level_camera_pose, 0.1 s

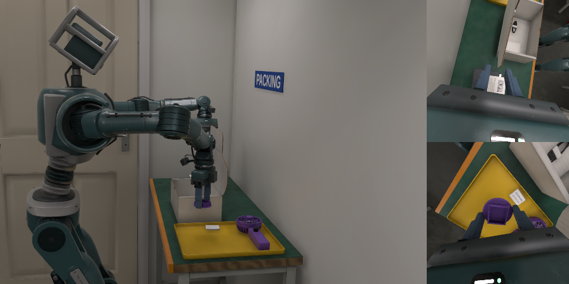R -21 472 1460, 0 100 0, 37 0 93, 63. L -19 355 1954, 10 82 -56, -98 -1 -19, 30. Base. Camera 594, 1 17 98, 100 -3 0
R495618615500600500537500593063 L495589739510582444402499481030 B500500500

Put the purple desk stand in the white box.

R490615627500600501524500597058
